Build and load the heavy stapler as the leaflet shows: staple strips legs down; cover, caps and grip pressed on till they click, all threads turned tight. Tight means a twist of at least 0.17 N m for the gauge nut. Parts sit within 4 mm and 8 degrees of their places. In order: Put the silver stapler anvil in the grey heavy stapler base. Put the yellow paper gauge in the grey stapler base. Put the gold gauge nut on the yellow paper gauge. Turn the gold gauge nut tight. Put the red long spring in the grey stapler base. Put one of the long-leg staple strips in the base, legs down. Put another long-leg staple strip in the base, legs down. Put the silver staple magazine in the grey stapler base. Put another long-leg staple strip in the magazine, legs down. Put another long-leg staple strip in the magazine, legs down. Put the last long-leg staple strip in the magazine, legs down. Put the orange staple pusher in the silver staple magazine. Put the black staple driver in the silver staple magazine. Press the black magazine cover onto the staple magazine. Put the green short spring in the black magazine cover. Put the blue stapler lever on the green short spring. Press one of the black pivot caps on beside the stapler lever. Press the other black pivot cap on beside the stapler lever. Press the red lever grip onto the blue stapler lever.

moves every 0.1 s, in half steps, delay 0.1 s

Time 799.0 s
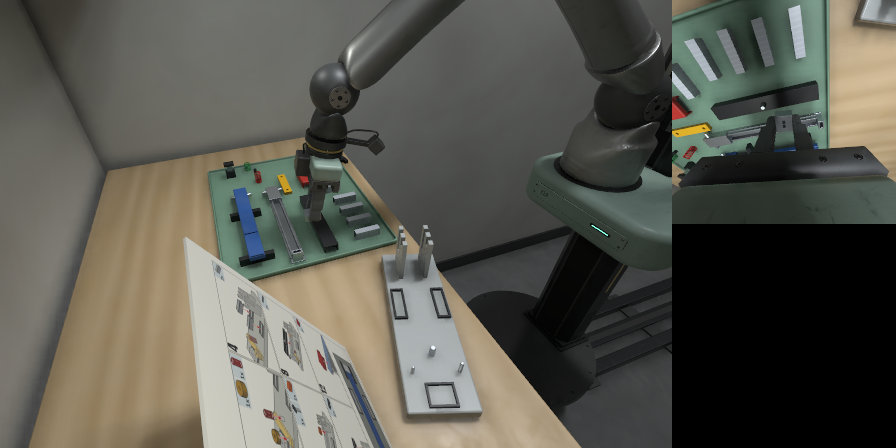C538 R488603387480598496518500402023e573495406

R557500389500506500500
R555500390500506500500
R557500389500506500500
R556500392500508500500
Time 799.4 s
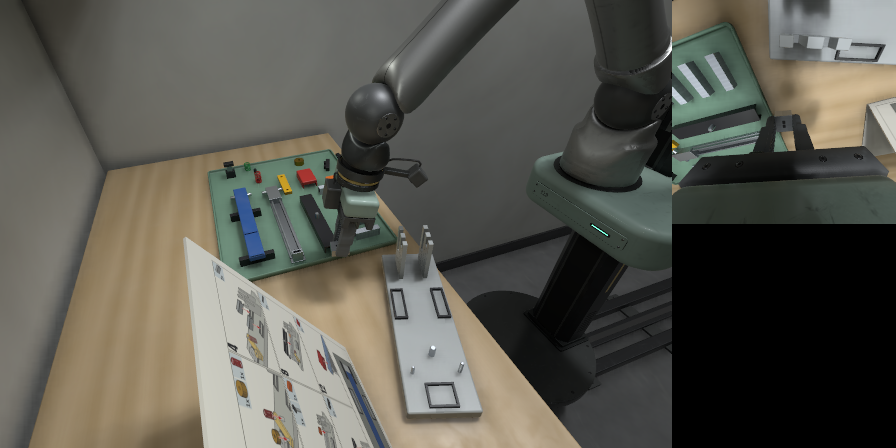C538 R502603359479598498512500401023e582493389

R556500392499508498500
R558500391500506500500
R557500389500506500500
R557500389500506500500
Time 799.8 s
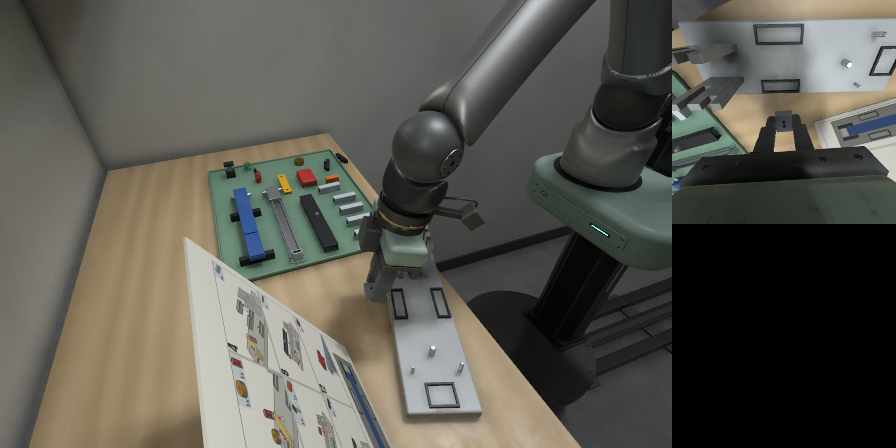C538 R515603335479598499507500400023e590495376

R557502394500506500500
R552504401500506500500
R545512413
R529520442498504501500
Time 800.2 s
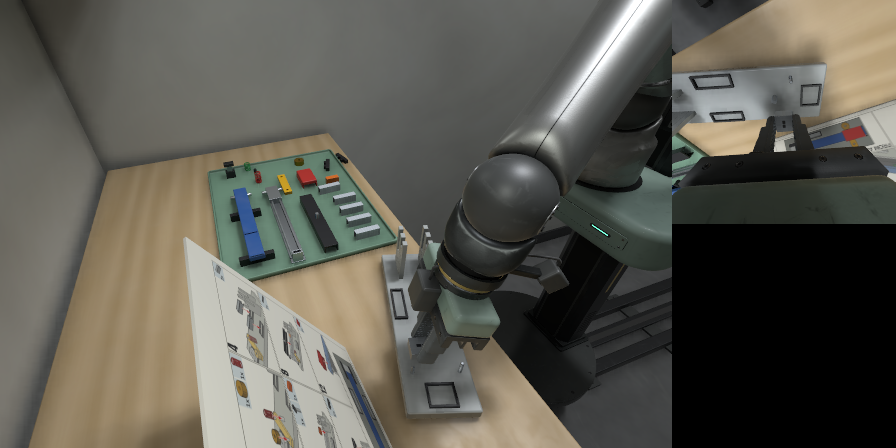C538 R525603315479598500502501400023e595498366

R517522470
R505514488
R502504496
hold
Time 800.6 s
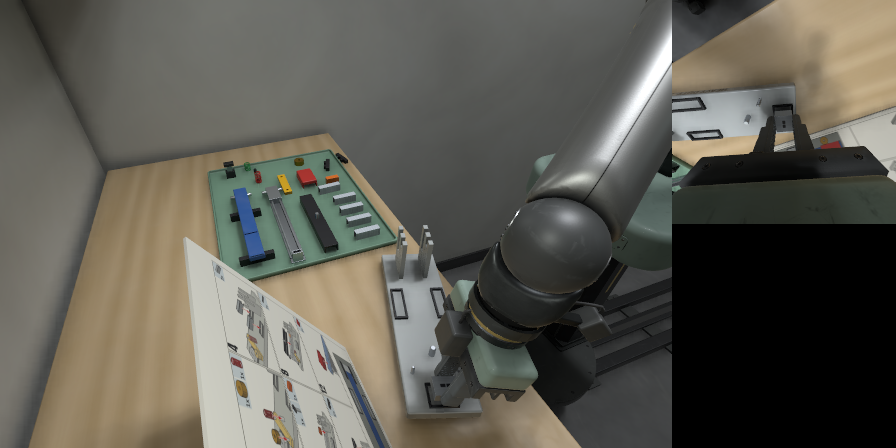C538 R529607306479598500500500400023e596502361

hold
hold
R497504502
R497508502
R497510502
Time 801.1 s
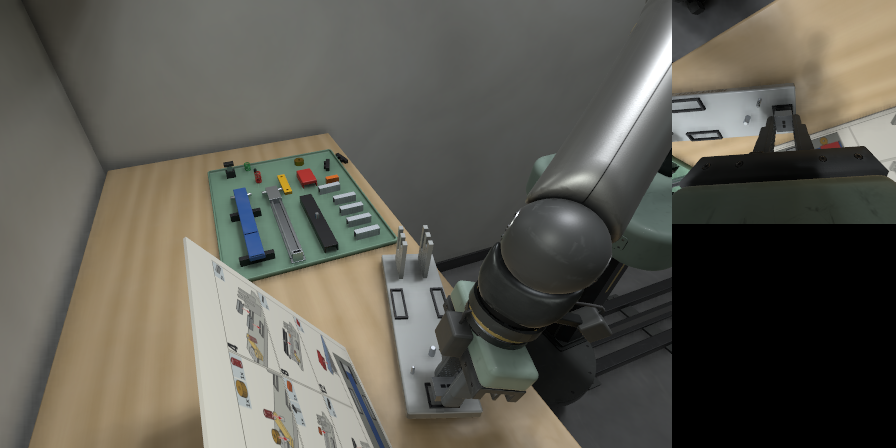C538 R529608306479598500501500400023e596502361

R500510500
R500510500
R500510500
hold
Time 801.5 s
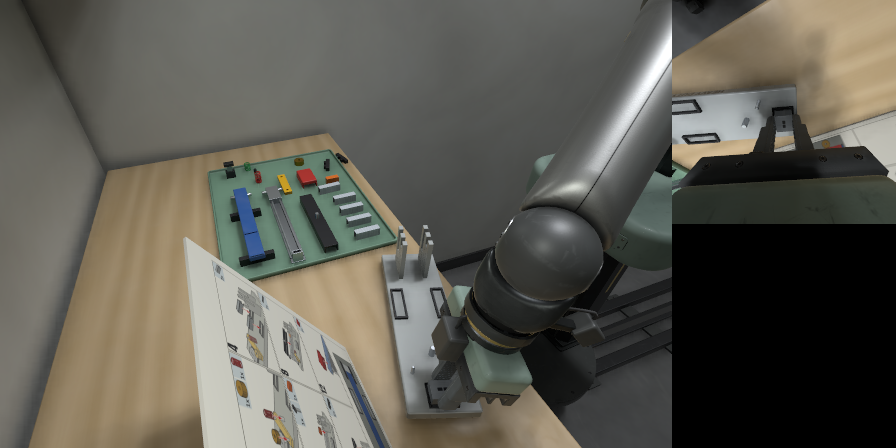C538 R529610306479598500501500400023e596503360

hold
hold
R500500500502500499510
R500500500500500500508
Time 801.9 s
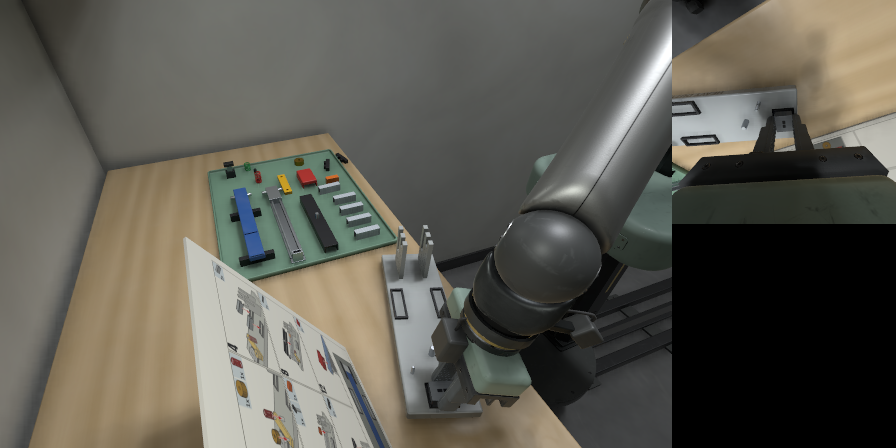C538 R529611307479598500501500400023e595504360

hold
R500500500
hold
hold
R500486500
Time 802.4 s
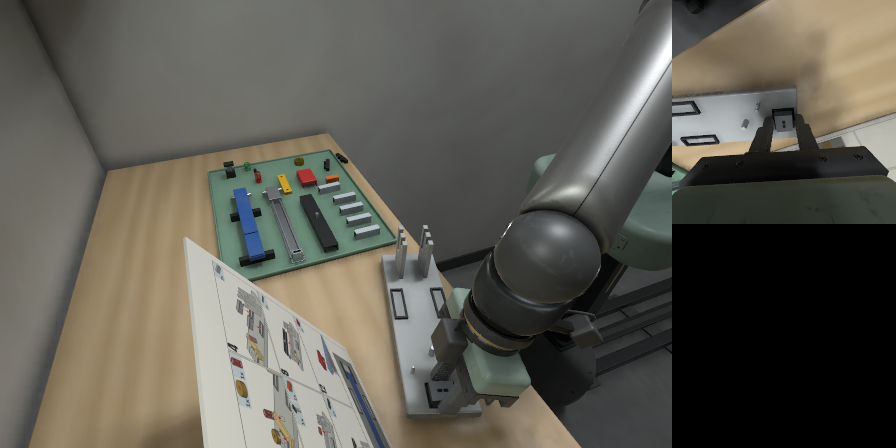C538 R529611307479598500501500400031e595504360

R498472505
R484470532501498497500
R468478564500496496540
R455486590500494496540
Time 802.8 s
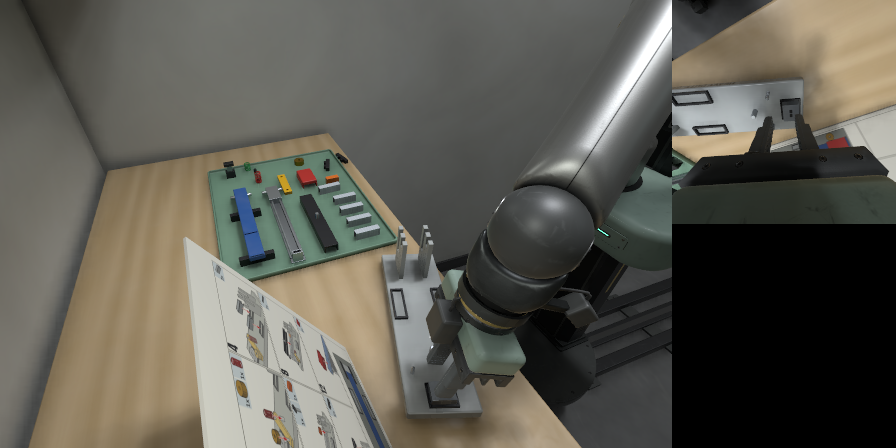C538 R527606311480598500502500400036e595501363

R449494605502492495540
R448500610502492495529
R448500610500492496500
R447500609500492496500
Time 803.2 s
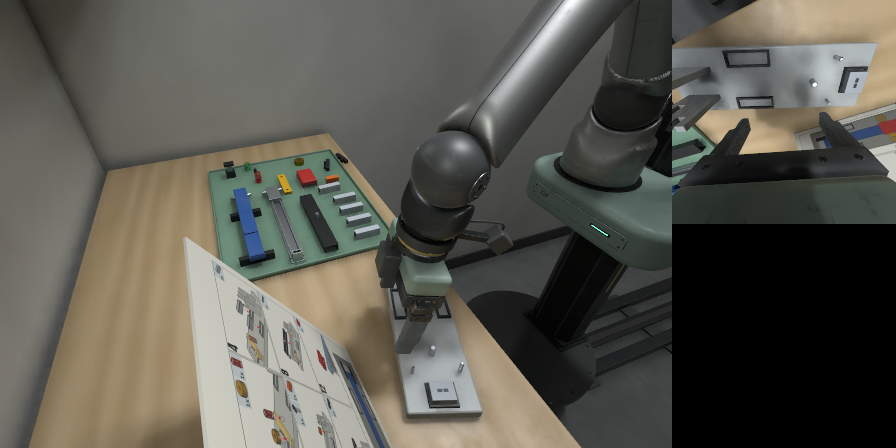C538 R516604334483599499507500400100e588496375

R447500609502492495500
R448500610502492495500
R448500610502494495500
R445500610502494495500
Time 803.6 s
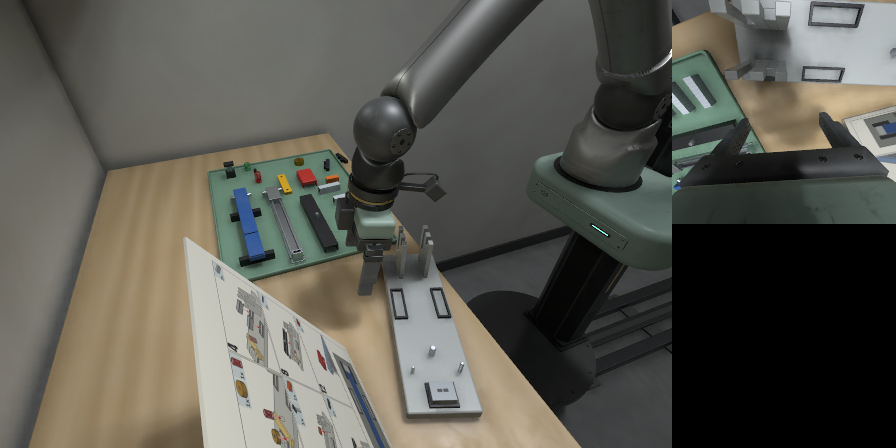C538 R504604359487599498514500401100e580495389

R447500609502492495500
R447500609500492496500
R447500609500492496500
R446502611502492495500
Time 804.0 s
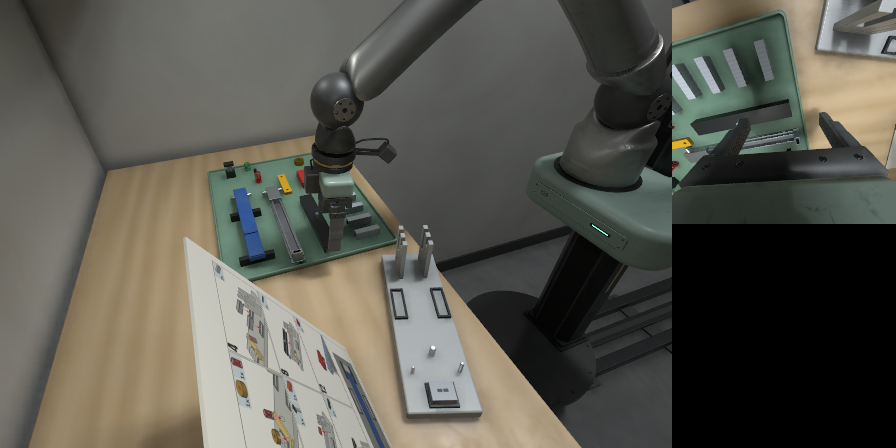C538 R492604383492600498519500402100e572497401

R448500610502492495500
R448500610502492495500
R447500609502494496500
R445502610502494496500
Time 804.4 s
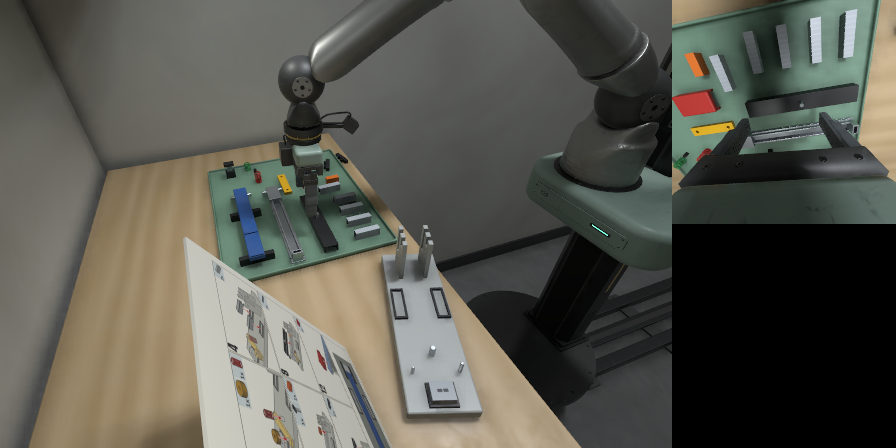C538 R481604407496600499525500403100e564503414

R447502609502492496500
R452508601501492497500
R460514583501494497500
R473522554501496497500
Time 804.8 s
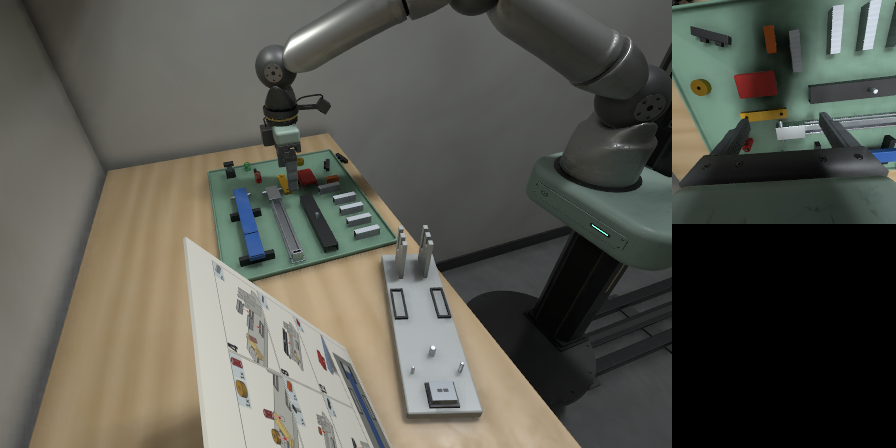C538 R470605430499600499531500405100e556514425

R486526528
R494516510
hold
hold
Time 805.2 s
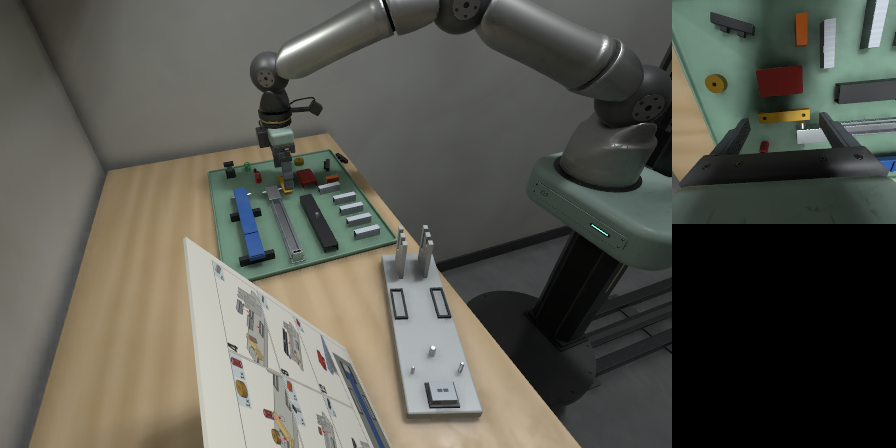C538 R467610436500600500532500405100e552522429

hold
hold
R500514500
R498526501
R498528501
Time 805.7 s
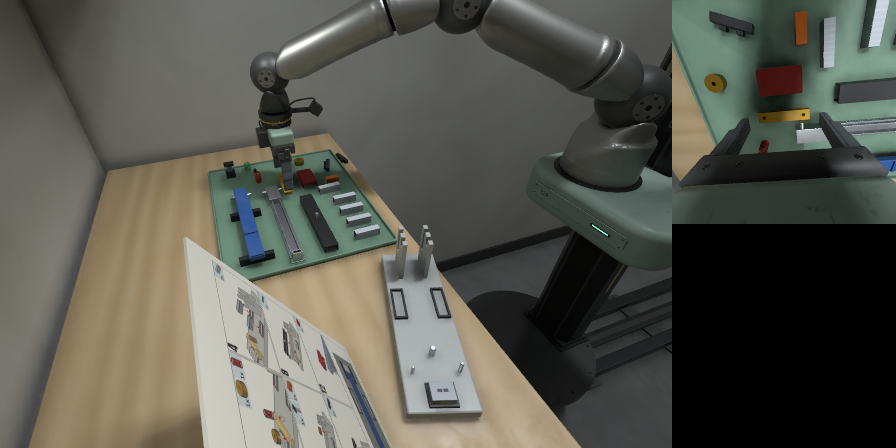C538 R467612436500600500532500405100e552523429

R501520502
hold
R500502500
R499500498502500499473
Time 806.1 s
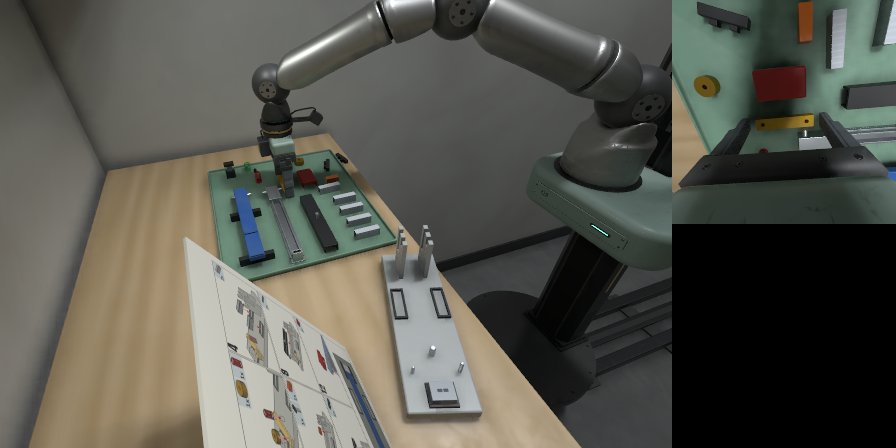C538 R467615436500600500532500405100e551524429

hold
R500500500
hold
hold
hold
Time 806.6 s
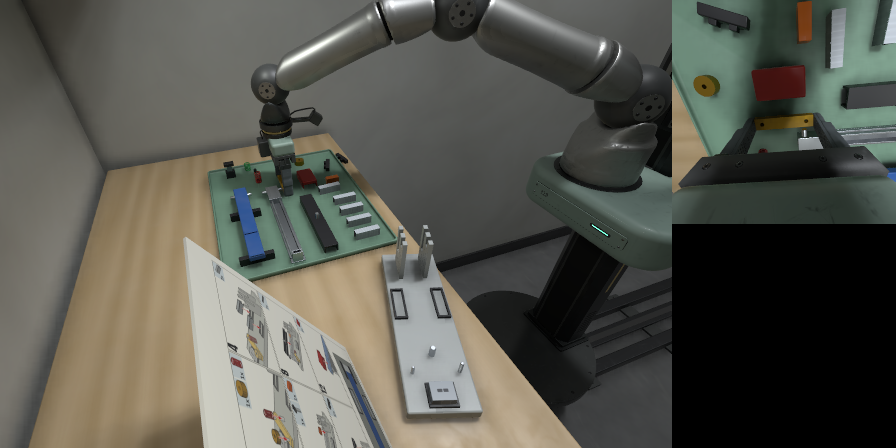C538 R467615436500600500532500405081e551525429

R500488500
R501474497500498500500
R506448490500490500500
R513432474500482500500
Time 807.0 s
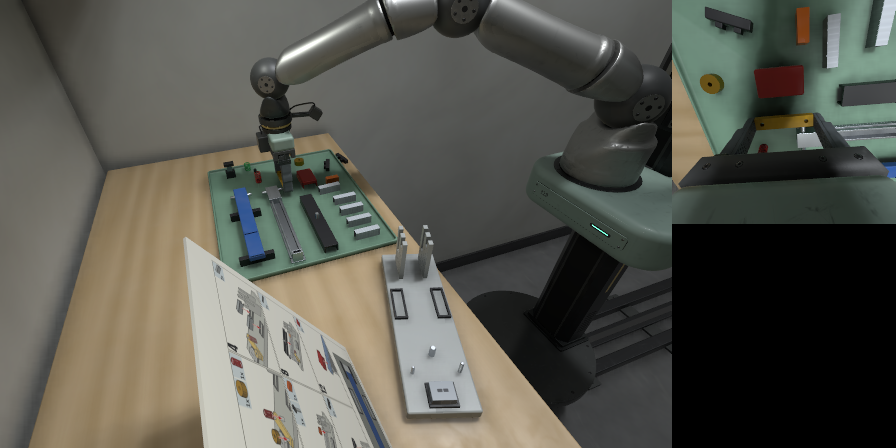C538 R467611436500600500534500406081e552523429

R531440441500476500500
R545462410499472498500
R554482393499470498500e536442466
R558494391500470500500e535450464
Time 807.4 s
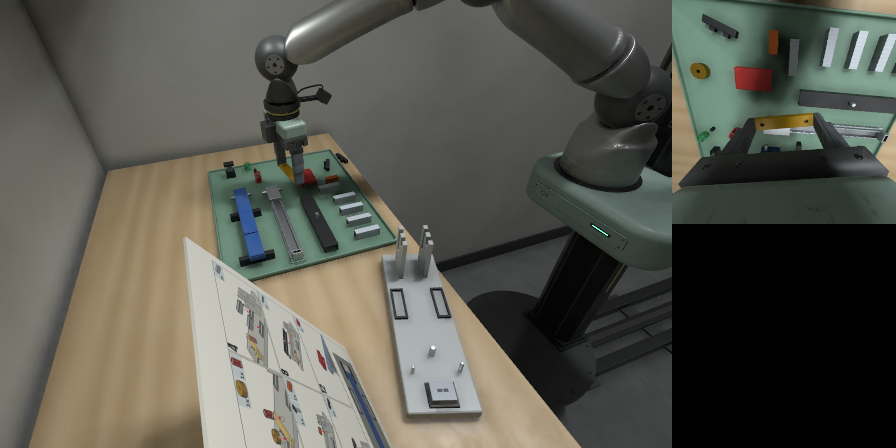C538 R474600421500600500551500414081e558511424

R558498391500470500500
R557496389499470498500
R555496390499470498500
R555498390500470500500
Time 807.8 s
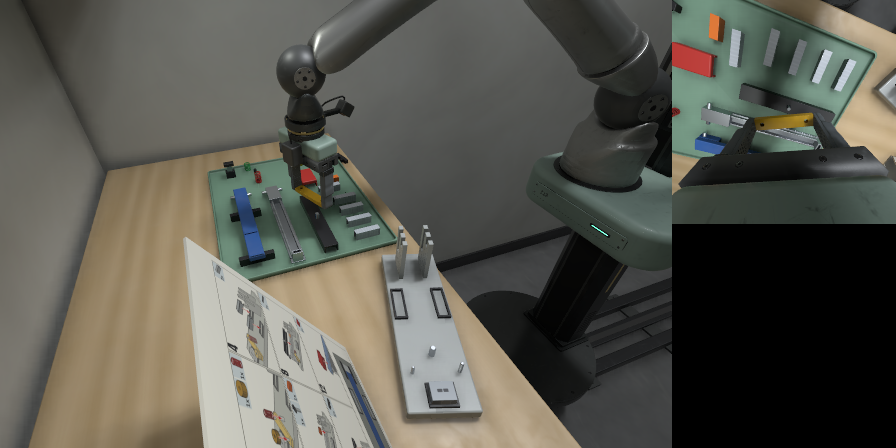C538 R487599396500600500569500428081e565501416

R557498389500470500500
R557496389500470500500
R555498390500470500500
R556498392500470500500
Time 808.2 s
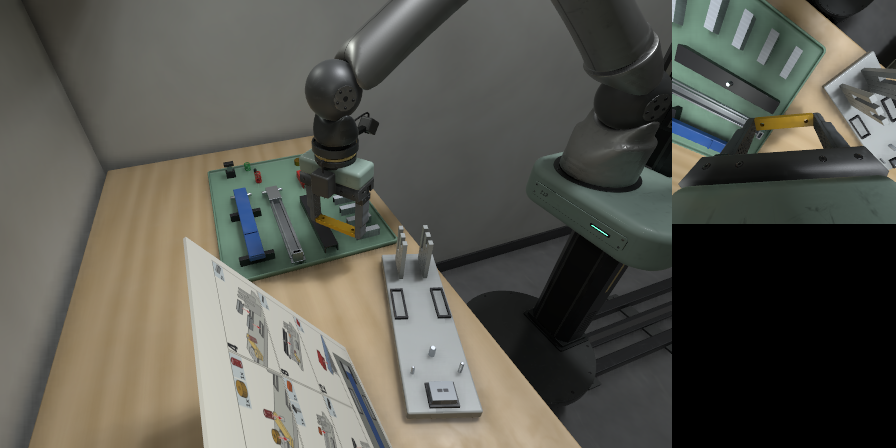C538 R499599372500600500584500446081e571497406

R558498391499470498500
R555496390499470498500
R555498390500470500500
R557498389500470500500
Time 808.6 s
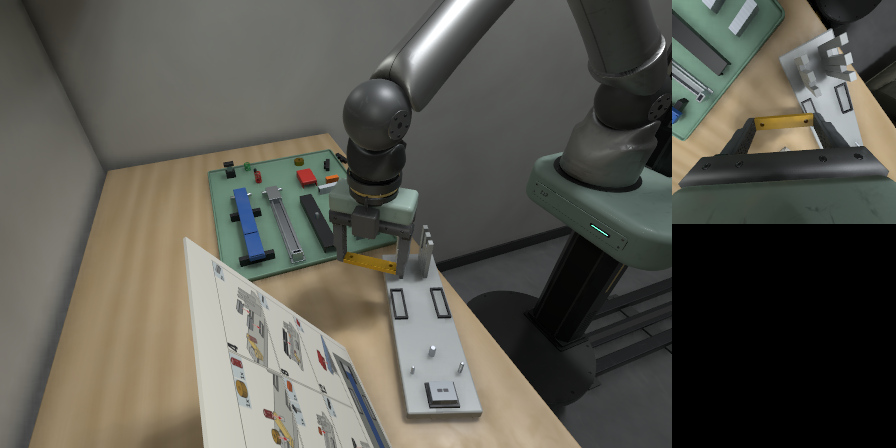C538 R512598348500600500594500467081e575496397

R557498389500470500500
R554500393500472500500
R551512404500474500500
R541526419500476500500
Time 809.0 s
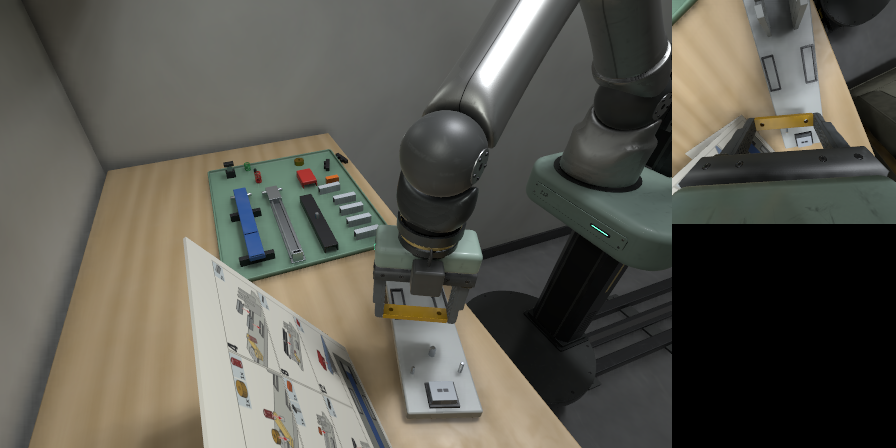C538 R524598324500600501599500489081e578499385

R526534448498482501500
R512532477497490499500
R503518494
R500506500500500500500
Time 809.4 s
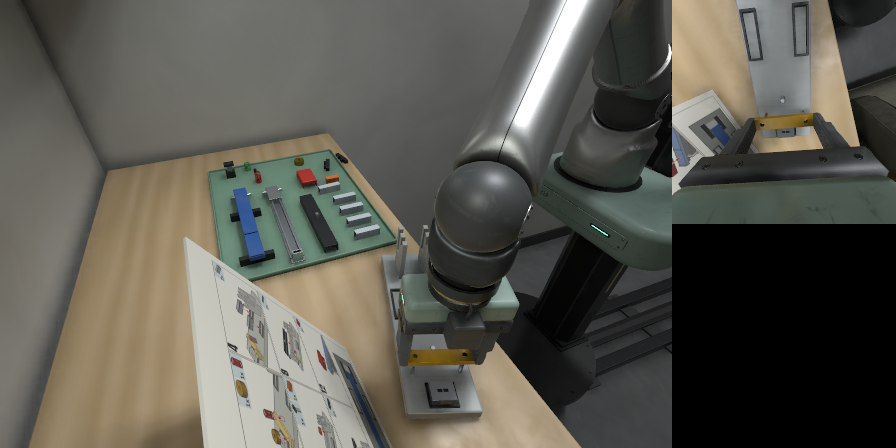C538 R529605314500600500600500500081e577504378

hold
R500500500
hold
hold
hold
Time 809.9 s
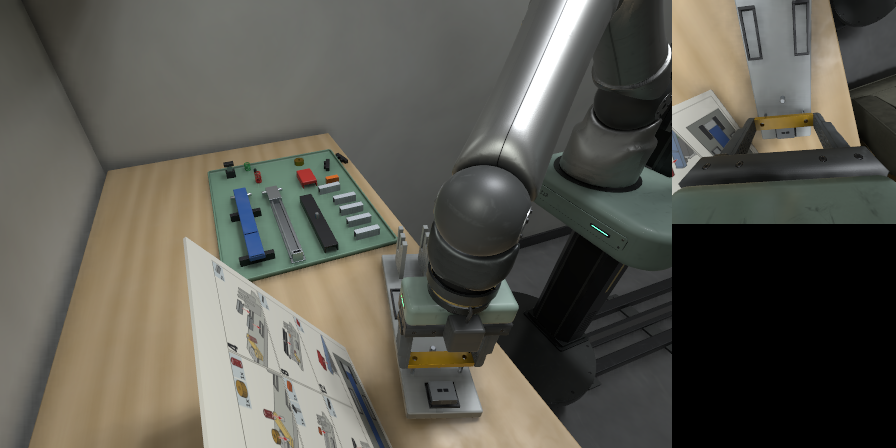C538 R529605314500600500600500500081e577504378

R500504500
R500506500
R500510500
R500510500
R500510500
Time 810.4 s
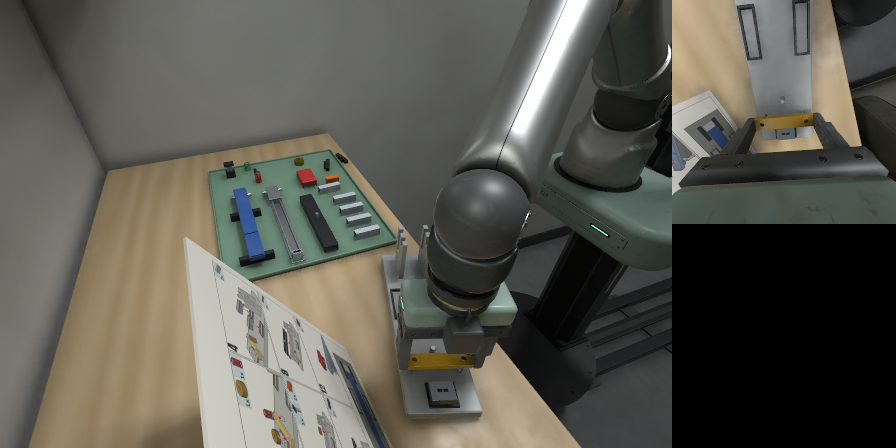C538 R529606314500600500600500500081e577505378

R500510500
R500512500
R501512502
R501510502
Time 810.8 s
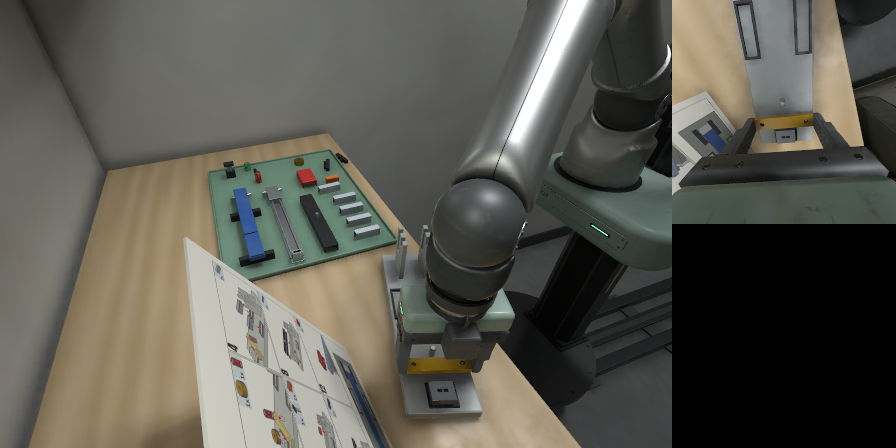C538 R529609314500600500600500500081e576506377

R498510501
R497510499
R500508500
R500504500
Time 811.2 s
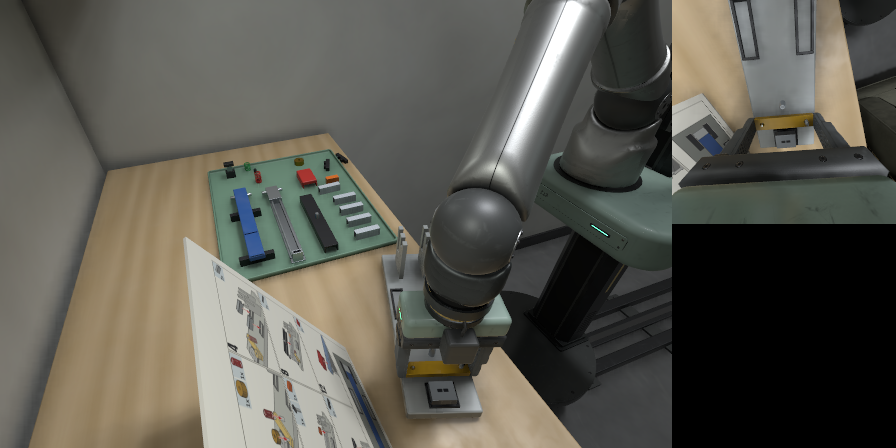C538 R529611314500600500600500500081e575507377

R500502500
hold
hold
R500500500500500500510
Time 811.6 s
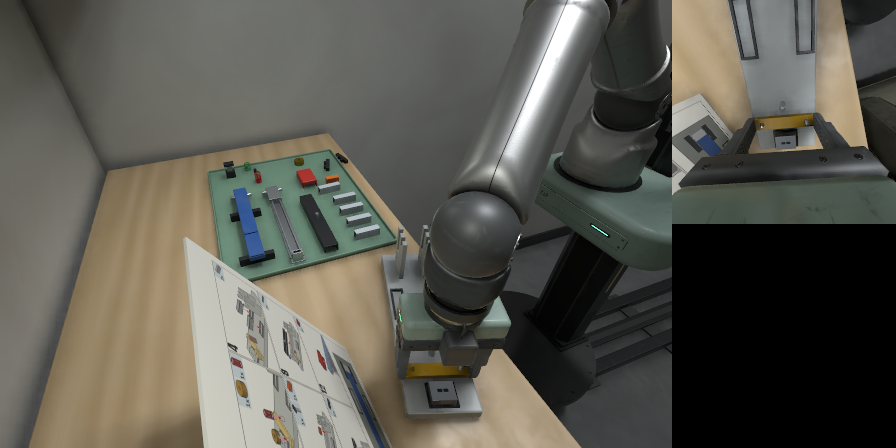C538 R529612314500600500600500500081e575507377

R500500500500500500508
hold
hold
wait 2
R500476500
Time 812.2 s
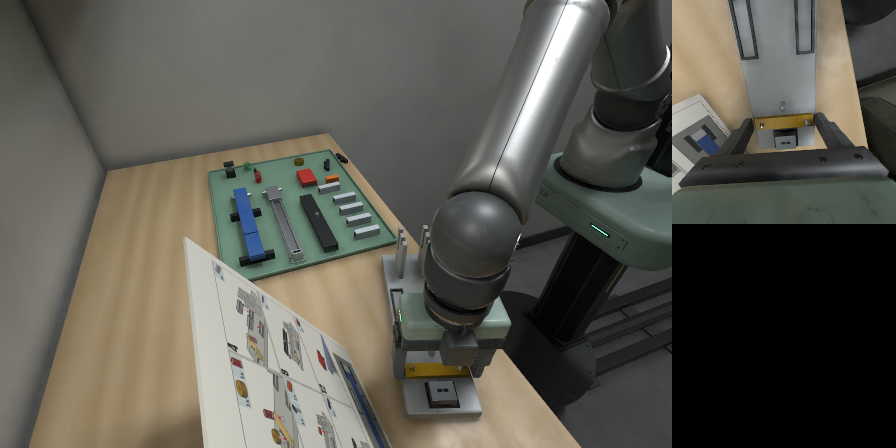C538 R529612314500600500600500500089e575507377

R500448500
R498422505500502500500
R495410515502504499460
R485412538500502500460
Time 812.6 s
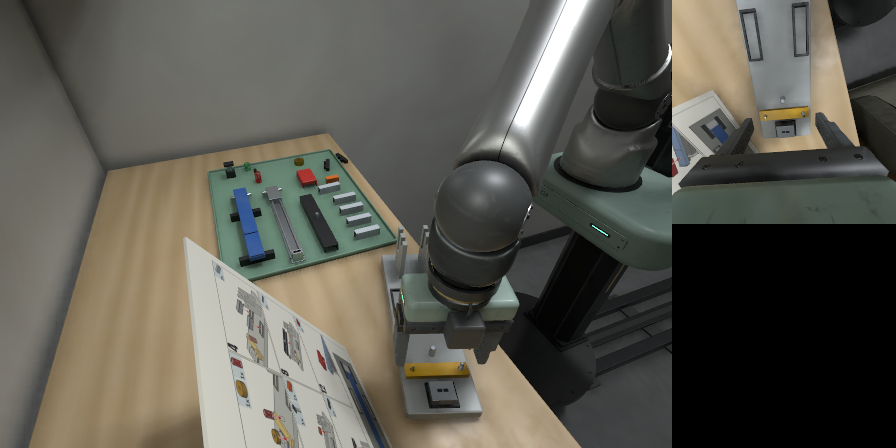C538 R529602315500600500600500499089e578503379

R475428565500502500465
R465460591500504500500
R460492603
R458508609500502500500
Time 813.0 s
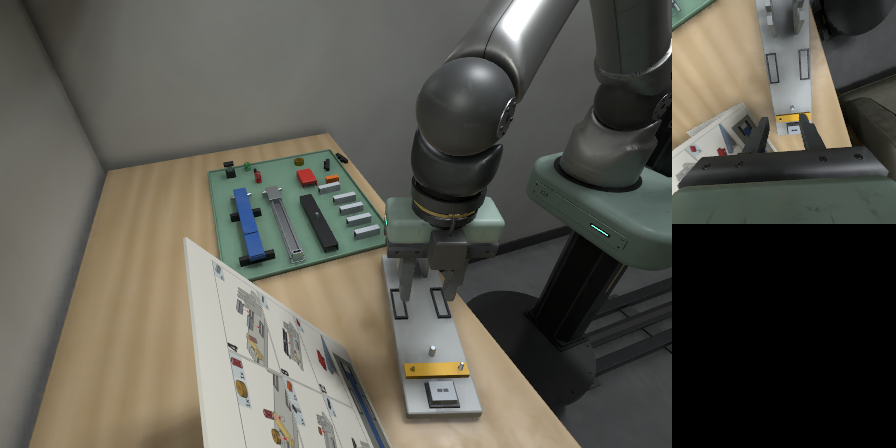C538 R524586328500600500600500497042e581494389

R458508609500504500500
R460508608
R460508608502504499500
R460508608
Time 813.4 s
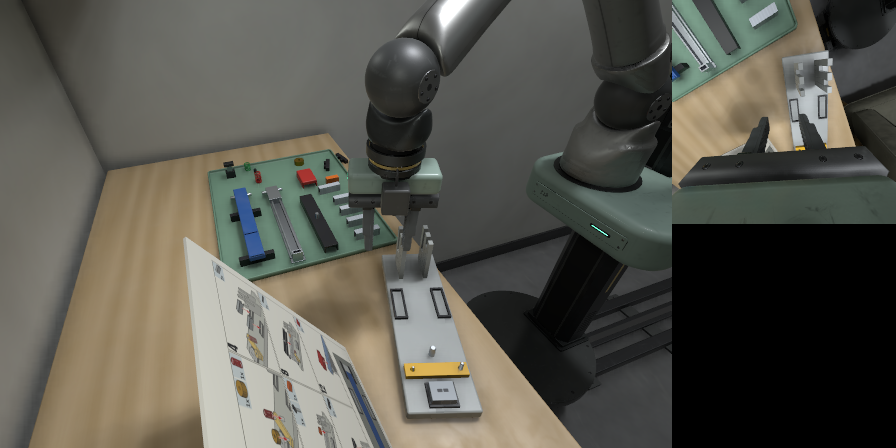C538 R515588352500600500600500495042e580490401

R458508609500504500500
R458508609
R458508609500502500500
R458508609500504500500
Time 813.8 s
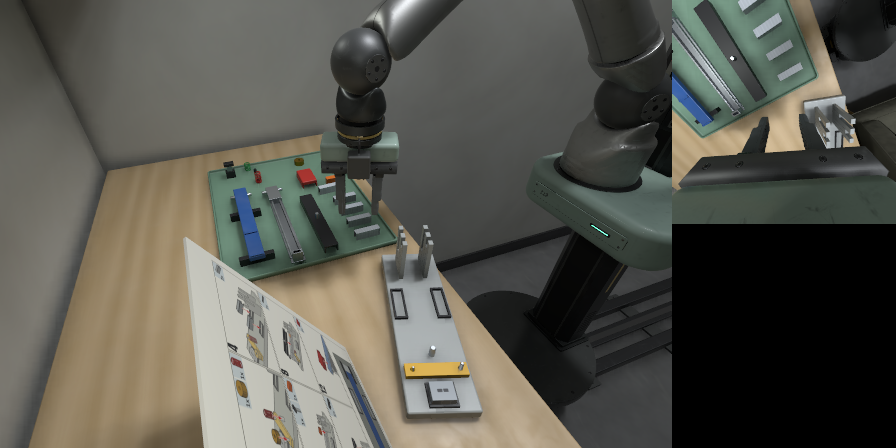C538 R506590376500600500600500492042e578490412

R458508609
R460508608500504500500
R460506608
R458506609500502500500
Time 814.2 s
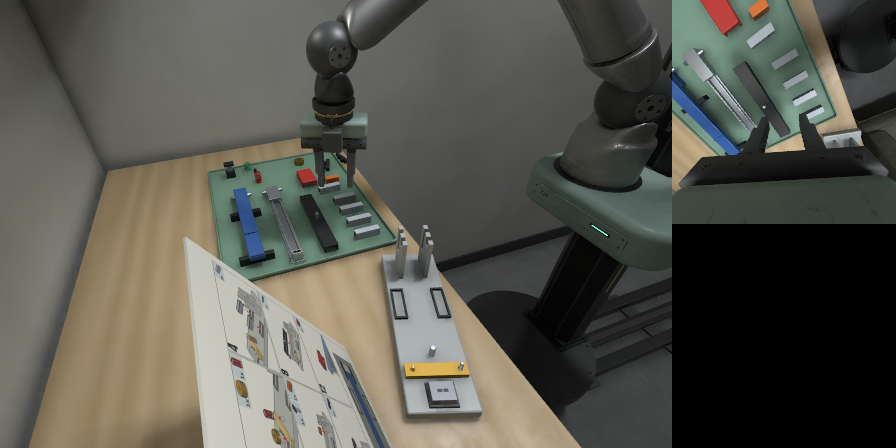C538 R497592400500600500599500490042e574492422

R458508609500504500500
R458508609
R460508608501504502500
R458508609
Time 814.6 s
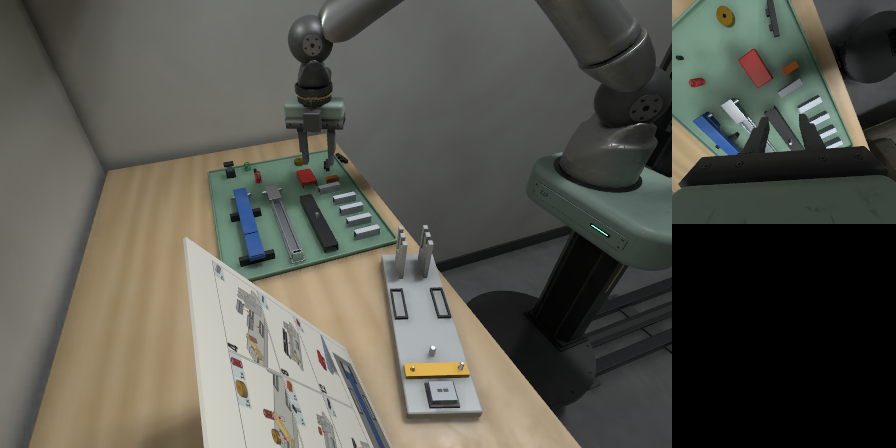C538 R488593425501600500599499488042e570497432

R460510608500502500500
R460514608500504500500
R462522602
R469542580501502502500
